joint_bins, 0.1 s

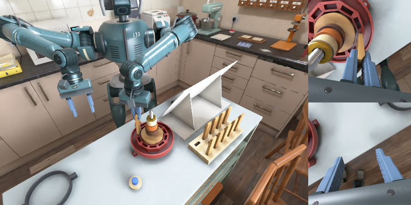R joints 128 46 -125 111 -81 64 49, 484 -198 203, 30 6 -95, 18 -98 0, 55. L joints 113 6 -119 74 -59 74 33, 510 8 163, -1 -1 -100, -41 -91 1, 9. Torso joints 457. Base. Camera 996 3 617, -77 13 -63, 18 98 -2

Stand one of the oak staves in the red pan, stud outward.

128 128 128 128 128 128 128 128 126 128 127 128 127 126 128 0 128 128 128 128
